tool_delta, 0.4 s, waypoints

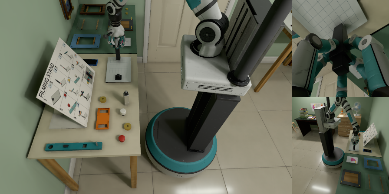R -151 755 1020, -1 100 0, -5 0 100, 21, tips 0 -17 145, 18 -3 145, 4 19 144, -7 18 144, -17 -4 145. Base. Camera 1647, 4 78 62, 100 -5 0

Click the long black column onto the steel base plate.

R499440450492514497515t500540465i453512448m479458451r523460453l547513448 B501500500
